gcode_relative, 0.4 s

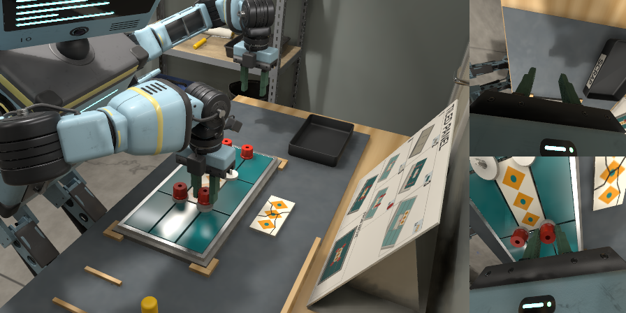R 510 -68 69, 0 0 -100, 100 -3 0, 28. L 433 348 122, 1 1 -100, 100 -8 1, 47. Base. Camera 874 -727 666, -34 76 -55, 90 44 4

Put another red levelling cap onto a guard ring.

T1 G91 G1 X-0.6 Y0.0 Z-0.3 A0.0 B0.0 C-0.6 S42.7
